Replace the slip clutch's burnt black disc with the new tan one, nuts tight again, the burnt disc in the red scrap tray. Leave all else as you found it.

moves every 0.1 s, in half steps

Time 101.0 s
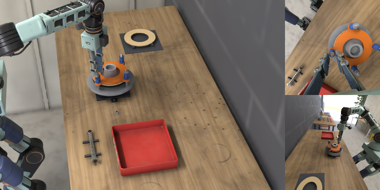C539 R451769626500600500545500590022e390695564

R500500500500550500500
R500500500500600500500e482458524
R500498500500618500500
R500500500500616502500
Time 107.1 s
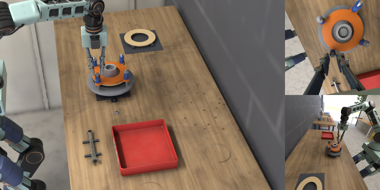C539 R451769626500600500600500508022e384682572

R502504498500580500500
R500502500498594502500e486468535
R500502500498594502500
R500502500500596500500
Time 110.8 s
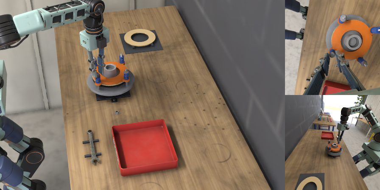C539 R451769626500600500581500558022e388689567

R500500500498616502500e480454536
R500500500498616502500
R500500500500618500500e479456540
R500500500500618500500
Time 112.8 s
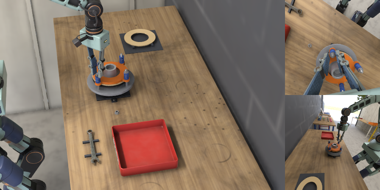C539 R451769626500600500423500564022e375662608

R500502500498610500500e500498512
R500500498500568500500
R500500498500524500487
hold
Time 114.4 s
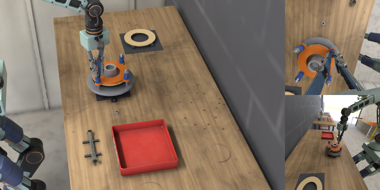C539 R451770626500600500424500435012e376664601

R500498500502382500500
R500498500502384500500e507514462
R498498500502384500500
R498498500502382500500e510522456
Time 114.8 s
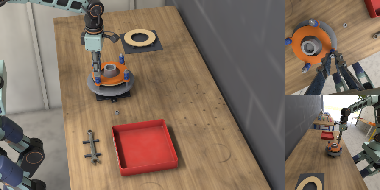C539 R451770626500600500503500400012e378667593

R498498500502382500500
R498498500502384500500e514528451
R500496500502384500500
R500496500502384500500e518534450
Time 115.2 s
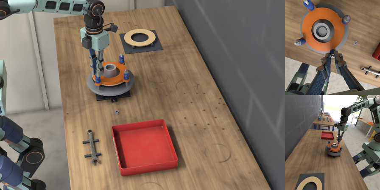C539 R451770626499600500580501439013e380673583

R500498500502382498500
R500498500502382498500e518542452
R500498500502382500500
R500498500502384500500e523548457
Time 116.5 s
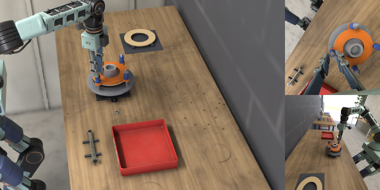C539 R451769626499600500545500589022e390693564

R500500500500600500500e482462524
R498500500500616502500
R500500500500616502500
R500500500498618500500e479454540
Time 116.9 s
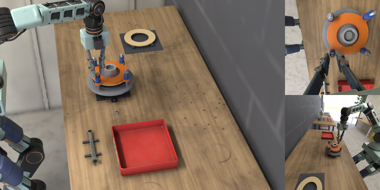C539 R451769626499600500596501528022e385684571

R500500500498616500500
R500500500500614500500
R500500502500616500500e482460546
R500500500500618502500
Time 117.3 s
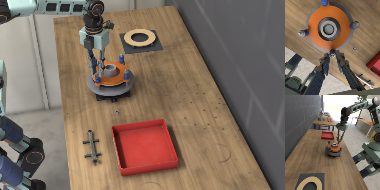C539 R451769626500600500583500444022e381674581

R500500500500618502500
R500500500498616500500e486472545
R500500500498616500500
R500500498498616502500
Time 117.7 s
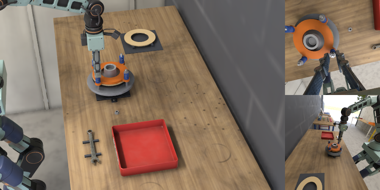C539 R451769626500600500507500400022e378668591

R500500500498616502500e491484538
R500500500498616500500
R500500498498616500500
R500500500498618500500e493488528
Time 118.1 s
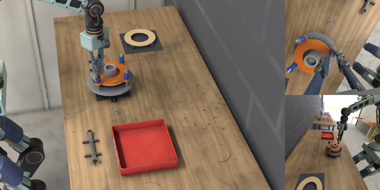C539 R451769626499600500427499431022e376665600

R500500500498618500500
R500500498498616500500
R500500500498616500500e494494521
R500500500498616500500
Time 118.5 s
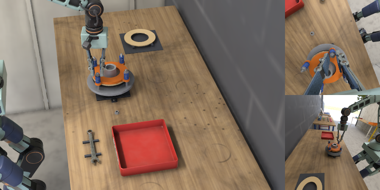C539 R451769626499600500401499514022e375663605

R500500500498616500500
R500500502498618498500
R500500500498610498500e496496513
R500500498500566500500
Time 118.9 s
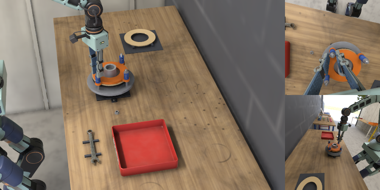C539 R451769626500600500447500585022e374662610

R500502498500522500487
hold
R500500502500500500500
R500500500
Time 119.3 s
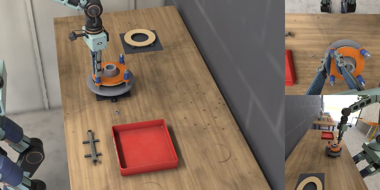C539 R451769626500600500456500590013e374662610

hold
hold
R500500498500492500495
R500500498500450500504
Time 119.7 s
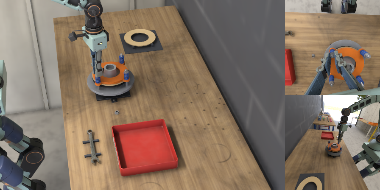C539 R451769626500600500449500586012e374662610

R500500498500406500500
R500500500502386500500
R500500500502382500500e504506477
R500498500502382500500
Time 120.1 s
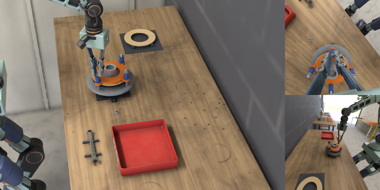C539 R451769626500600500402500518012e375663606

R500498500502384500500
R500498500502384500500e505508473
R500498500502384500500
R500498500502384500500
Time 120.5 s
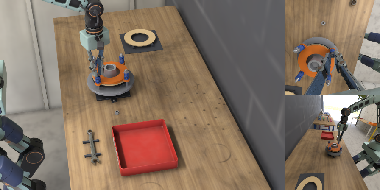C539 R451769626499600500424500435012e376664601

R500498500502382500500e506512464
R500498500502384500500
R500498500502382500500e509516458
R500498500502382498500
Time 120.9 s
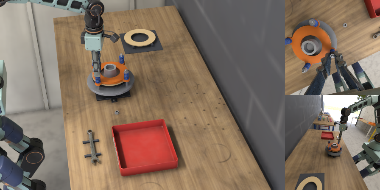C539 R451769626499600500503500400012e378667593

R500498500502384500500e510522454
R500498500502382500500
R500498500502382500500e516532451
R500496500502382498500
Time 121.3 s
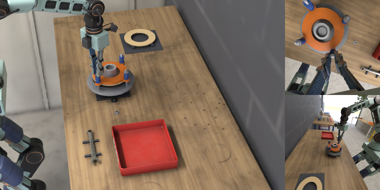C539 R451769626499600500579500439012e380673583

R500496500502382500500e518538450
R500498502502382500500
R500498502502382500500e522546451
R500498502502382498500
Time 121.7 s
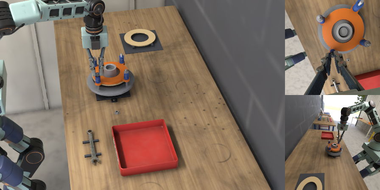C539 R451769626499600500597501524013e385682573

R500498502502382498500e521550460
R500498502502382500500
R500498502502392500510
R500498502502434500509
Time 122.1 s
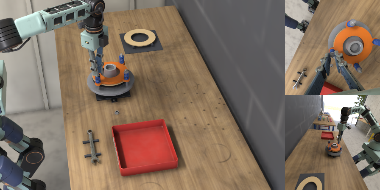C539 R451769626500600500549500587020e389692565

R500500500502476500500
hold
hold
hold
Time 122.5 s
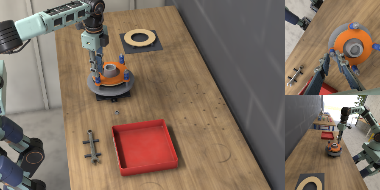C539 R451769626500600500544500590022e389693564

R498500500498550500500e494482511
R498500500498600502500
R500500502500616502500
R500500500500616500500e478454536
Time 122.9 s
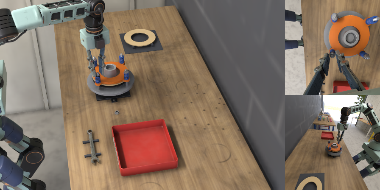C539 R451769626499600500592501540022e387686569

R500500500498616500500
R500500500498618500500
R500500500500616500500e481460542
R500500500500618502500
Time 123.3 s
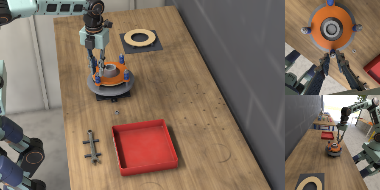C539 R451769626500600500588500453022e382676578

R500500498500616502500
R500500500498618500500e482468548
R500500500498618500500
R500500500498618500500
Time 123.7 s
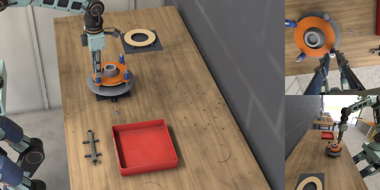C539 R451769626499600500518500402022e378669589

R500500500498618500500e489478541
R500500500500616500500
R500500498500616500500
R500500500498616502500e493490532
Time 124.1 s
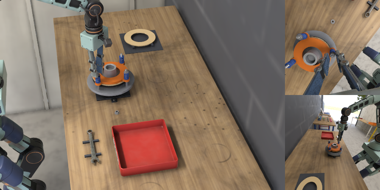C539 R451769626500600500435500424022e376665598

R500500500498616502500
R500500498498618500500
R500500500498618498500e494492523
R500500500498618500500
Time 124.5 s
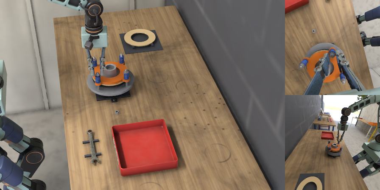C539 R451769626500600500400500503022e375663604

R500502498500616500500
R500500500498618500500
R500500500498618500500
R500500500498608500500e498498513
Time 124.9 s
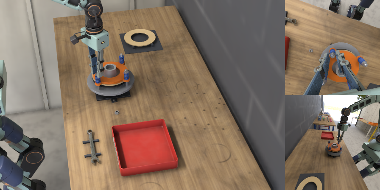C539 R451769626499600500439500579022e374662610

R500500500500566500500
R500500500500522500487
hold
hold
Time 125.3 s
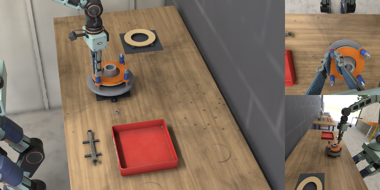C539 R451769626499600500456500590013e374662610

hold
R500500500500492500500
R500500500500454500495
R500500500502412500504
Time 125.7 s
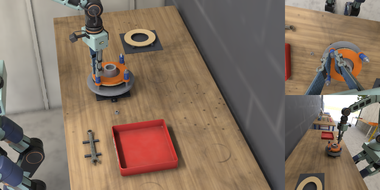C539 R451769626499600500436500576012e374662610

R500498500502392500500
R500498500502390500500e502504477
R500498500502390500500
R500498500502390500500
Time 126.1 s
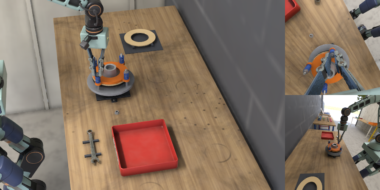C539 R451769626499600500400499503012e375663606

R500498500502390500500e504506475
R500498500502390500500
R500498500502390500500
R500498500502390500500e505508469
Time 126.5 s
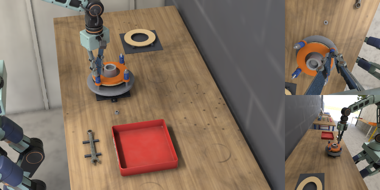C539 R451769626499600500431499428012e376664601

R500498500502388500500
R500498500502390500500e506514464
R500498500502392500500
R500498500502390500500e509518458
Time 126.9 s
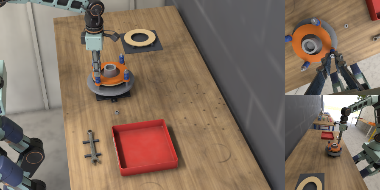C539 R451769626499600500508500400012e378667593

R500498500502390498500
R500496500502390500500e510524456
R498498500502390500500
R500502500500390500500e516534452
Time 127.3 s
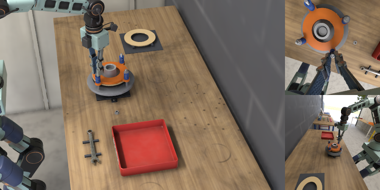C539 R451769626500600500579500439012e380672583

R500502502500388498500
R500500502502388500500
R500500500502390500500e520544454
R500500500500390500500
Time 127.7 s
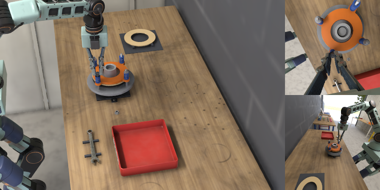C539 R451769626499600500598501519012e384681573

R500500500500390498500
R500498502502398498500e518542466
R500498500502436500500
R500500500500478500500
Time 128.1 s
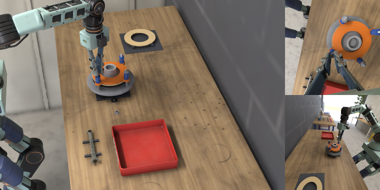C539 R451768626499600500570500571012e388689567

hold
hold
R500488500500502500490
R500478500
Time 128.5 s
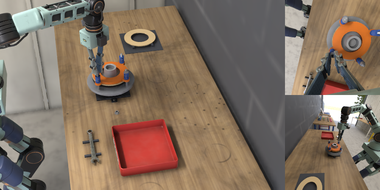C539 R451767626500600500570500571012e387688567

R500474500
R506478497500506500500
R524484488500534500500
R547490477500564502500e512492520
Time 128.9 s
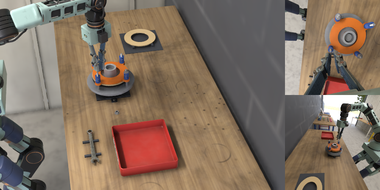C539 R455762624500600500582500557012e387686569

R561496469500584502500e521496525
R569500465498596500500e524496530
R571500463498598498500e526496534
R571502465498598498500e530502531
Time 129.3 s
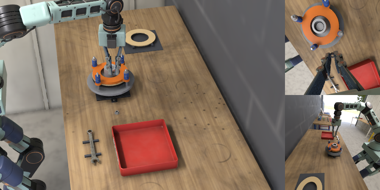C539 R470762616499600500599501489012e392686575

R569504463498600498500e534508531
R563512466498598500500e534514529
R552530472498596500500e530516523
R539552481498594498500e525516516
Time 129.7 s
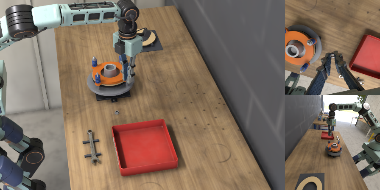C539 R483766610498600500565501424012e400689581

R521582490498590498500e519516507
R506606497498586498500e517518503
R500614500500584498500
R498610500500576500500
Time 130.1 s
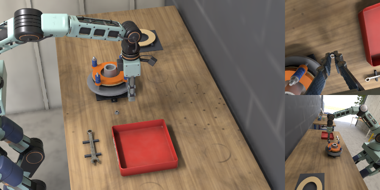C539 R485789609499600500506500400012e405693583

R498578500500546500500
R498546502
R498520500
R498512500500500500500
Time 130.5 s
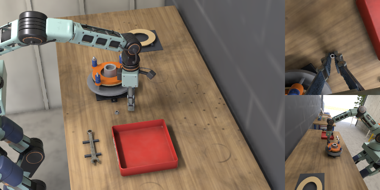C539 R484799609499600500493500400012e408697584

R500506500
R500502500500500500513
hold
hold
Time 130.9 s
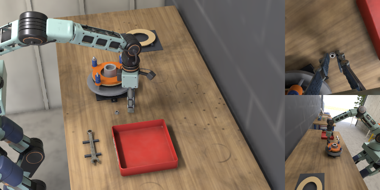C539 R484799609499600500493500400025e408697584

hold
hold
hold
R500480500
R500456500e487484498
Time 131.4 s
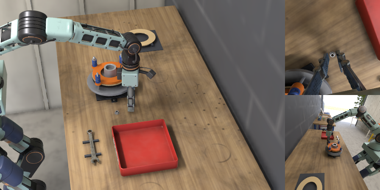C539 R484796609500600500493500400025e407696584

R500422500e480474502
R502398498e477466508
R502384500e476464512
R497388505500504500500
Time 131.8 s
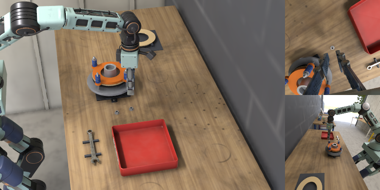C539 R484774609500600500492500400025e402689585

R483412521500522500500
R465436541500544502500
R444466565498568502500
R431488581498588502500e453444547
